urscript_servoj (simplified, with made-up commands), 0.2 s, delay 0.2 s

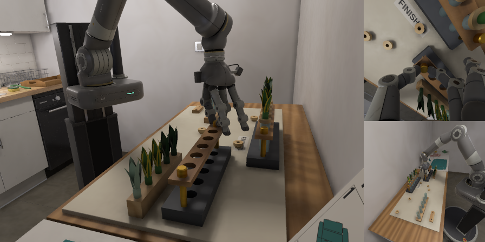R joints -14 32 -1 95 -16 61 11, 624 133 140, 1 0 -100, 97 -24 1, 14, tips 0 -21 175, 30 102 173, 0 17 177, -30 98 174. Torso joints 812. Camera 1143 -422 380, -74 60 -30, 64 77 -5
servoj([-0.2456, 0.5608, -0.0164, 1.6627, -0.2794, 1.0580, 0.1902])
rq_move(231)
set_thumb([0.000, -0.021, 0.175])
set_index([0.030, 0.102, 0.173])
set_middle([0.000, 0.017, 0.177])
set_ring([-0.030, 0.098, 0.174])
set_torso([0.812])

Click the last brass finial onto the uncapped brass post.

servoj([-0.2452, 0.5775, -0.0160, 1.6646, -0.2738, 1.0398, 0.1957])
rq_move(255)
set_thumb([0.000, 0.016, 0.153])
set_index([0.030, 0.098, 0.175])
set_middle([0.000, -0.038, 0.138])
set_ring([-0.030, 0.096, 0.176])
